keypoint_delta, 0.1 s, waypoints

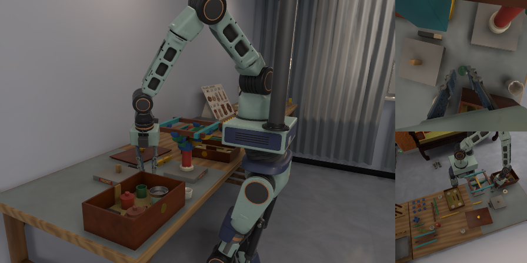R -176 404 966, 0 97 26, 100 0 0, 32. Base. Camera 1273, 1 25 97, 100 -3 0

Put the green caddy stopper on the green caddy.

R502533498501500501501500501 B500500500
